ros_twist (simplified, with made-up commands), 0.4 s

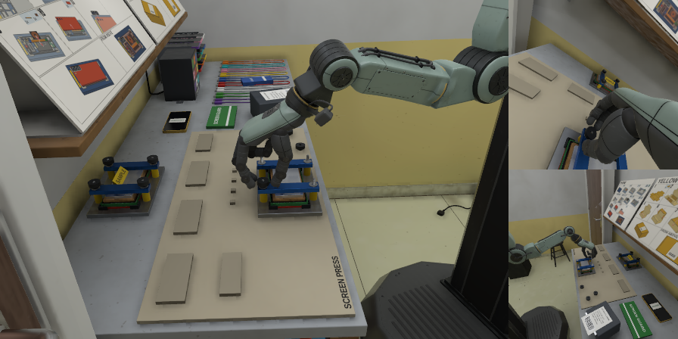R 609 -58 74, 1 -1 -100, 87 -49 1, 29, tips 19 32 149, 31 80 150, 8 80 150, -14 48 79. Base. Camera 853 602 504, -28 -82 -50, -94 34 -3

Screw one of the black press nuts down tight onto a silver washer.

twist: {linear: {x: 0.000, y: 0.000, z: 0.001}, angular: {x: -0.01, y: -0.01, z: 0.35}}
gripper: {position: 0.029}
thumb: {thumb_x: 0.000, thumb_y: 0.000, thumb_z: 0.000}
index: {index_x: 0.000, index_y: 0.000, index_z: 0.000}
middle: {middle_x: 0.000, middle_y: 0.000, middle_z: 0.000}
ring: {ring_x: 0.000, ring_y: 0.000, ring_z: 0.003}
cmd_vel: {linear: {x: 0.000, y: 0.000}, angular: {z: 0.000}}
